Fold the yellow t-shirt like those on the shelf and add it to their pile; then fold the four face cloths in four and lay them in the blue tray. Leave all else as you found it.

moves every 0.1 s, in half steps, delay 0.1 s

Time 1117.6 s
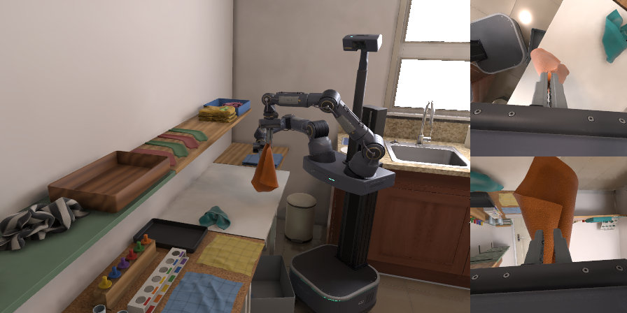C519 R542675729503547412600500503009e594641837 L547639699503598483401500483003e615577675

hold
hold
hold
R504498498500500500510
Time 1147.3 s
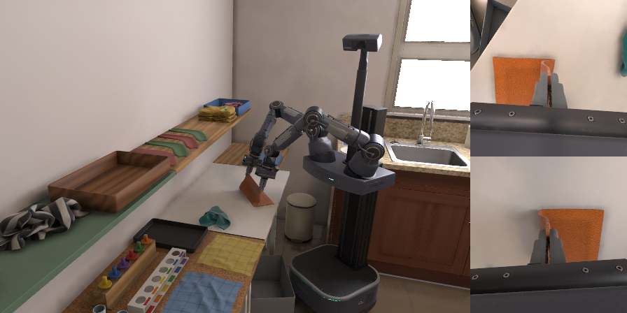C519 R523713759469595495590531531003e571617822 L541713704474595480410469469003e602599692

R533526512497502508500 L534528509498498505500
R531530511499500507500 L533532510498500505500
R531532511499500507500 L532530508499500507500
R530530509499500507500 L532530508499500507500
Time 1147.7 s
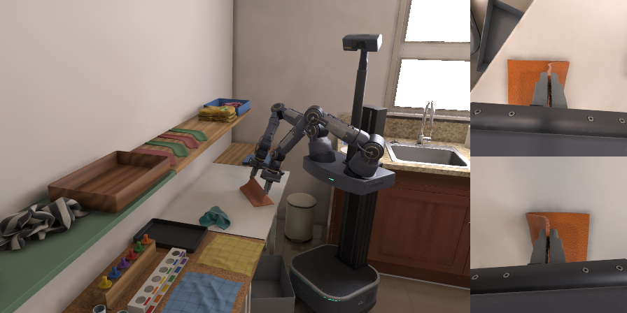C519 R528719761465594494589535530003e575623826 L546719706471593479411466470003e604600700

R531530511498500505500 L530530509497500508500
R527530508498500505500 L525532507
R522532506498500505500 L522532506498500505500
R519532505498500505500 L519532505498500505500
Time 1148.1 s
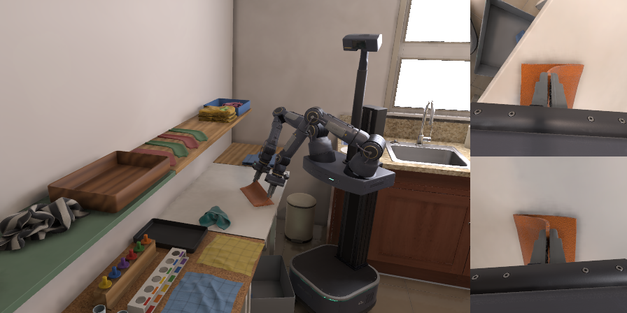C519 R534727763462592492587539530003e579631830 L552727708467592478413461470003e607604709

R515530504498500505500 L518530506498500505500
R512518503 L512518502
hold
R502498499
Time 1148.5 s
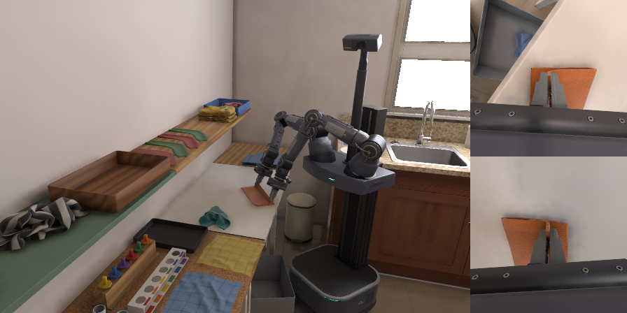C519 R536730764460591491587540529003e582636832 L553730709466591477413460470003e609607715

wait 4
R501498502
hold
hold
hold
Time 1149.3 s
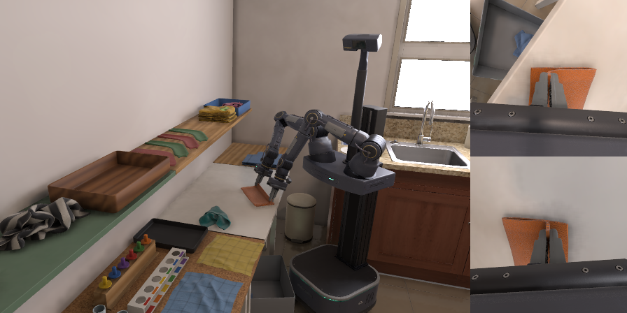C519 R536730764460591491587540529003e582636832 L553730709466591477413460470003e608607715

R503498501501500502510 L504500498500500500510
L504502498
R504500500 L504502498
R504502500500500500515 L504502498499500503517
hold
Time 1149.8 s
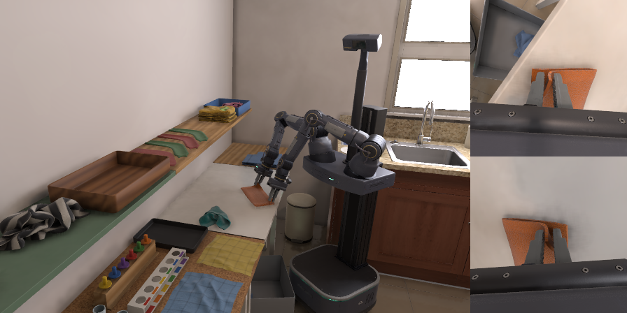C519 R536731764460591492587541529020e582636832 L553731708465591477413460470020e609607715

L505500502500500500500
R509492501 L510492504
R516484502500500500503 L516486506500500500503
R519480505 L518480507
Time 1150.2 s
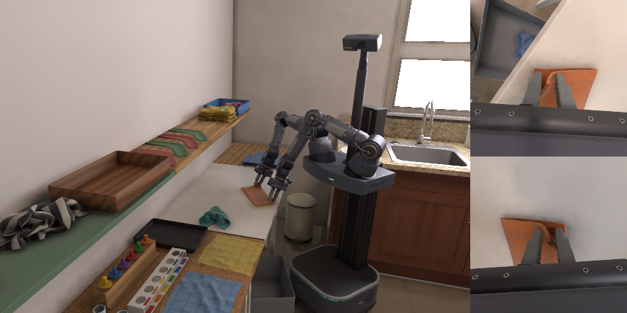C519 R538729765460591492587541529023e583635833 L556729709465591477413459471023e610606716

R519480505e508478503 L518480507
R519480505 L517480508
R521478504500500500507 L520478507500500500507
R525462507 L523462508
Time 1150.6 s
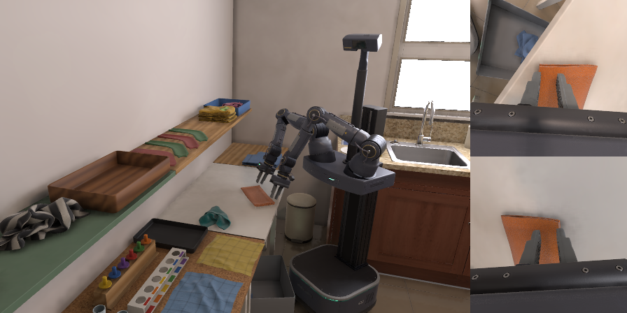C519 R541725766460591492587540529030e585631834 L559725711465591477413459471030e613602718

R525452507 L525452509
R519462505 L518462507
L510484502
hold
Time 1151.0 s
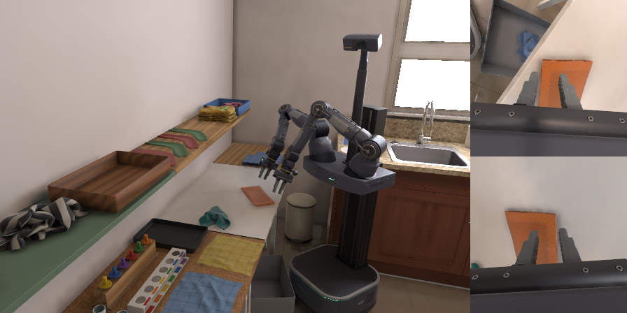C519 R545719767460591492587540529030e588624835 L562719712465591477413459471030e617596718

hold
hold
R502498499
R499498494496508500507 L505492487505498496500
R497498484489522500500 L510482467512496486500
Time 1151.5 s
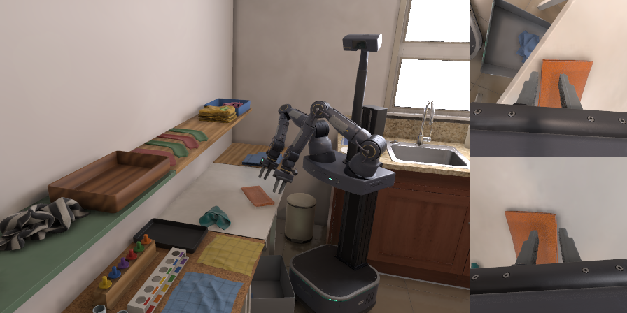C519 R544719767460591492587540529030e588625835 L562719712465591477413460471030e616595716

R497500473484532498513 L515474448517496478500
R496502469481534497500 L517474443518496475500
R495502472480536498513 L518474445518496475500
R497502473480536498500e496544495 L518472446518496475500
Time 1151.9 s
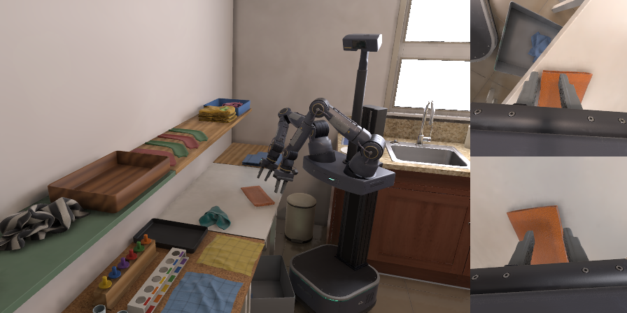C519 R543720761459591489591541501050e589635835 L565714701482598488409479464030e608588689

R497500473481536497506e489532494 L518470446518496475500
R496500471481534497500e479520487 L518472445518496475500
R496500471480536498506e475506487 L512476432514494481505
R496500471480536498500e471502482 L501486415507494491500
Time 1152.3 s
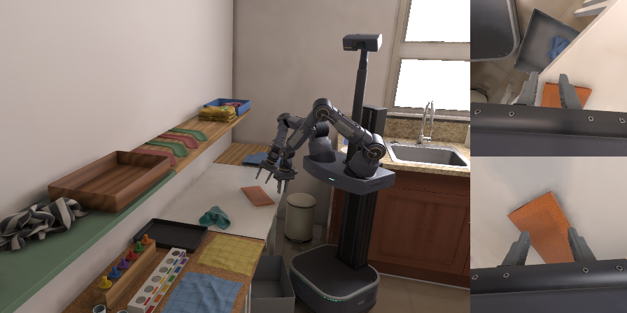C519 R542720756458590488589538476061e585640833 L567709691498600498408497460030e607587663

R496500471480536498507e473508483 L492492399503492497510
R497502473481536497500e474510485 L489496392500492500500
R497502473481536497506e469506478 L489494392500494500505
R495500474481536497500e471502482 L489494394498494501500
